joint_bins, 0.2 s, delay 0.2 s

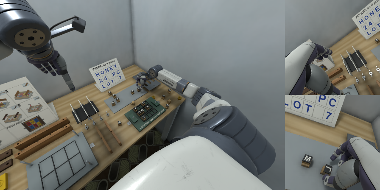R joints 24 54 -22 79 62 -50 17, 607 -441 901, 5 27 -96, 98 -18 0, 23, tips 15 21 125, 15 73 126, 6 44 74, -10 41 65, -22 39 59. L joints 103 12 -77 99 68 -101 82, 519 -47 1245, 0 0 -100, -100 0 0, 96, tips 15 12 123, 21 -106 124, 4 -106 125, -13 -107 122, -28 -104 102. Torso joints 780. Camera 110 -52 1491, 51 -44 -74, -65 -76 0

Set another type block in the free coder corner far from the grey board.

128 127 128 127 128 129 127 28 128 131 128 128 124 128 128 128 128 128 128 128 128 128 128 128 128 128 128 128 128 128 255 128 128 128 128 128 128 128 128 128 128 128 128 128 128 128 128
